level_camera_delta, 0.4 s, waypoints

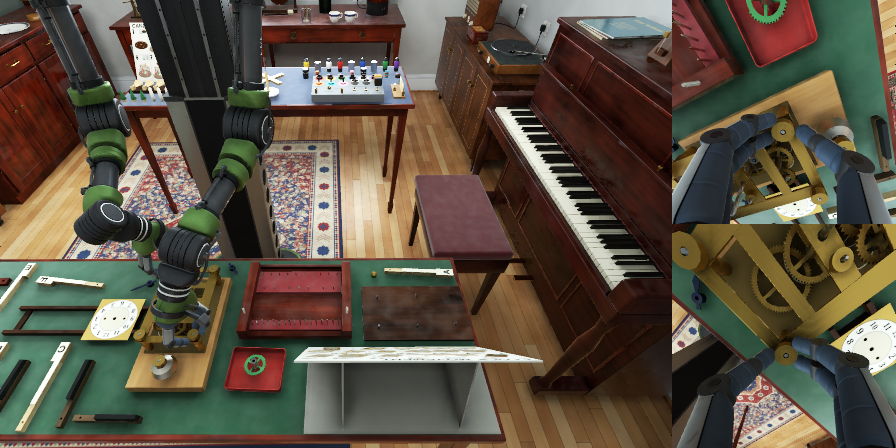R -458 748 589, 1 100 0, -58 0 -81, 18, tips 0 -18 145, 12 17 146, -12 18 147. L -335 747 395, 0 100 0, -51 0 -86, 22, tips 0 22 146, 12 -17 147, -12 -18 147. Base. Camera 1655, -1 71 71, 100 1 0

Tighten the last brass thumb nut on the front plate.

R500500498500604501483t500510497i500494498m500493497 L499500501500606500479t500491497i500506498m500507498 B500501500
